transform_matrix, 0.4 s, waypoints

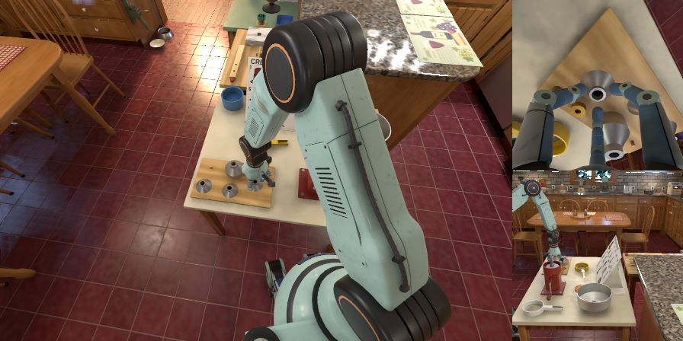R 389 150 51, 0 1 -100, 0 100 1, 40, tips 0 -27 147, 24 14 147, -25 15 146. Base. Camera 36 200 795, 47 -7 -88, -15 -99 0
matrix: -1.000 -0.001 -0.001 0.389 -0.001 1.000 0.007 0.150 0.001 0.007 -1.000 0.051; gripper: 0.040; thumb: 0.000 -0.027 0.147; index: 0.024 0.014 0.147; middle: -0.025 0.015 0.146
base: 0.000 0.000 0.000

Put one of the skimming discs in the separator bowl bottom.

matrix: -1.000 0.000 0.001 0.388 0.000 1.000 0.007 0.150 -0.001 0.007 -1.000 0.042; gripper: 0.025; thumb: 0.000 -0.019 0.147; index: 0.016 0.009 0.146; middle: -0.019 0.011 0.146
base: -0.001 0.000 0.000
